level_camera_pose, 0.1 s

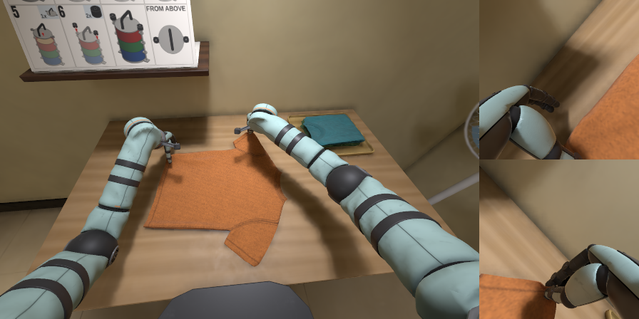R 51 504 559, -2 99 17, -9 -17 98, 0, tips 14 33 105, 18 41 105, 4 40 106. L -248 515 451, 0 100 -1, 8 -1 -100, 81, tips 13 7 104, 18 -86 104, 3 -89 105. Base. Head -5 42. Camera 1333, 1 78 63, 100 -1 0
R513626390498599517491483598000t500500500i500500500m500500500 L438629363500600499508499400081t500500500i500500500m500500500 B500500500 E500500

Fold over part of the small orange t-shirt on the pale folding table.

Rt500512496i499494497m500495497 L438627363500600500506500400056t500485500i500515500m500512500
